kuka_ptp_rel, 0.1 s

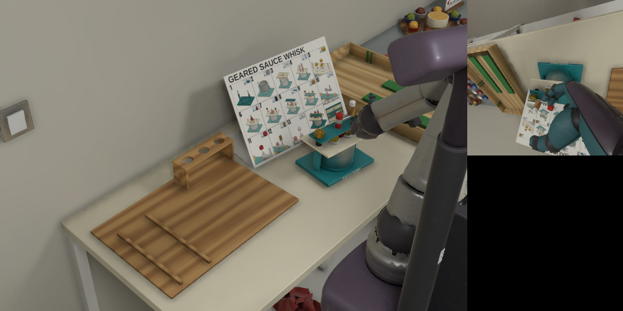R joints 97 20 63 129 57 -26 120, 399 -356 278, 64 -77 -1, 0 1 -100, 66, tips 15 6 124, 24 87 125, 7 87 125, -10 41 66, -22 39 59. Torso joints 719. Base. Camera -365 906 1248, 57 -55 -62, -70 -71 -1

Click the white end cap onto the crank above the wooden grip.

PTP_REL {A1 0.48, A2 -3.52, A3 -0.60, A4 0.95, A5 -1.50, A6 2.80, A7 3.22}
GRIP(66.1)
